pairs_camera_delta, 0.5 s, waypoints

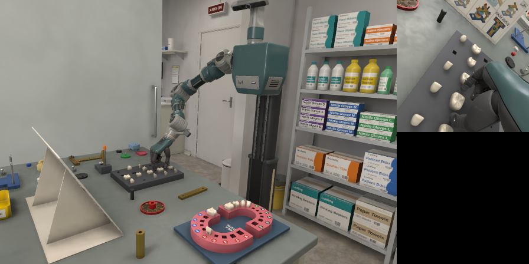R -177 163 1171, -4 98 21, -77 10 -63, 27, tips 15 18 125, 15 76 126, 7 44 74, -10 40 66, -22 39 59. Base. Camera 459, 4 -98 -21

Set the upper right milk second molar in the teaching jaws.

position x=+0 y=+6 z=+2 rotation rx=+0.0 ry=+0.0 rz=+0.1 grip=-3 thumb thumb_x=+0 thumb_y=+3 thumb_z=+0 index index_x=+1 index_y=-5 index_z=+0 middle middle_x=+0 middle_y=+0 middle_z=+0 little little_x=+0 little_y=+0 little_z=+0 | base forward=+0 left=+0 turn_left=+0.0
